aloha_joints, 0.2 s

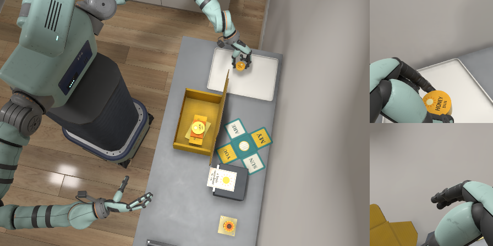R joints 13 82 -8 115 8 18 136, 507 -262 236, 19 97 -13, 95 -15 27, 81, tips 13 -10 103, 18 89 104, 3 90 105. L joints 62 82 -62 93 83 -34 77, 621 352 80, 20 -50 -84, -93 -37 0, 21, tips 13 -15 105, 12 -61 105, 6 -37 56. Torso joints 196. Base. Camera 681 -266 1280, -12 24 -96, 89 45 0
[1.088, 1.439, -1.082, 1.616, 1.443, -0.598, 1.345, 0.26, 0.013, -0.015, 0.105, 0.012, -0.061, 0.105, 0.006, -0.037, 0.056, 0.222, 1.427, -0.140, 2.000, 0.135, 0.306, 2.375, 1.00, 0.013, -0.010, 0.103, 0.018, 0.089, 0.104, 0.003, 0.090, 0.105, 0.196, 0.000, 0.000, 0.000]

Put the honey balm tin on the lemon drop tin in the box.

[1.069, 1.504, -1.061, 1.827, 1.305, -0.648, 1.560, 0.08, 0.014, -0.024, 0.103, 0.013, -0.053, 0.104, 0.005, -0.037, 0.055, 0.223, 1.428, -0.140, 2.000, 0.135, 0.305, 2.375, 1.00, 0.013, -0.010, 0.103, 0.018, 0.089, 0.104, 0.003, 0.090, 0.105, 0.196, 0.000, 0.000, 0.000]
